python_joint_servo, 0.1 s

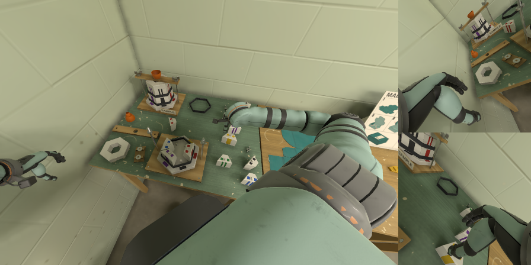R joints 4 76 -21 130 58 -97 122, 372 -394 140, 3 4 -100, 75 -66 0, 55, tips 13 5 105, 17 73 106, 3 73 105. L joints 30 57 -23 113 76 -84 47, 487 259 192, 0 0 -100, -94 34 0, 50, tips 13 -8 105, 17 -71 106, 4 -71 105. Torso joints 304. Base. Head -33 50. Camera 91 -42 644, 49 -35 -80, -54 -84 4
right.servo_j([0.074, 1.322, -0.362, 2.269, 1.010, -1.689, 2.122])
right.gripper.move(0.055)
right.move_thumb(0.013, 0.005, 0.105)
right.move_index(0.017, 0.073, 0.106)
right.move_middle(0.003, 0.073, 0.105)
left.servo_j([0.526, 0.993, -0.397, 1.976, 1.325, -1.471, 0.824])
left.gripper.move(0.050)
left.move_thumb(0.013, -0.008, 0.105)
left.move_index(0.017, -0.071, 0.106)
left.move_middle(0.004, -0.071, 0.105)
torso.move(0.304)
base.move(0.000, 0.000, 0.000)
head.move(-0.568, 0.869)

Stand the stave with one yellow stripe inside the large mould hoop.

right.servo_j([-0.007, 1.331, -0.351, 2.246, 1.014, -1.773, 2.277])
left.servo_j([0.527, 0.992, -0.397, 1.974, 1.324, -1.471, 0.824])
left.gripper.move(0.051)
left.move_thumb(0.012, -0.007, 0.104)
